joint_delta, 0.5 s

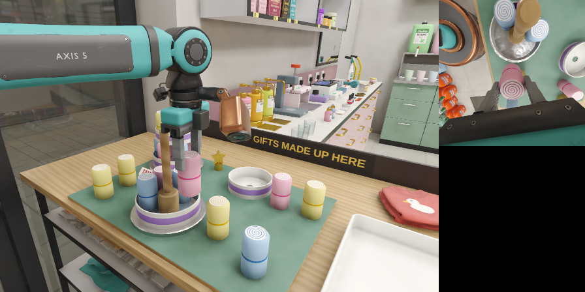R joints -1 -2 91 0 91 64, 634 14 205, 0 0 -100, 89 46 0, 50. Camera 384 -461 446, 53 76 -36, 82 -57 1

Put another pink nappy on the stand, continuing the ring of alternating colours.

R439535453503514630496
